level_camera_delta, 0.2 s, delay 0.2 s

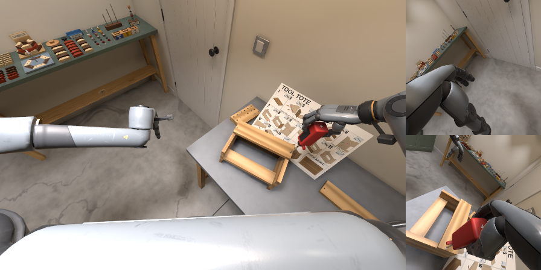R 394 455 301, 2 100 1, -76 0 65, 36, tips 10 20 122, 26 72 124, 6 73 124, -14 43 57. L -218 580 414, -1 100 0, 34 0 -94, 96, tips 17 11 122, 29 -104 124, 6 -104 125, -18 -104 121. Base. Head -2 58. Camera 781, 0 85 53, 100 0 0

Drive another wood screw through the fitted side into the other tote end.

R500483499500501500485t510542484i498476493m500479491r500500500 L500500499t500500500i500500500m500500500r500500500 B500500500
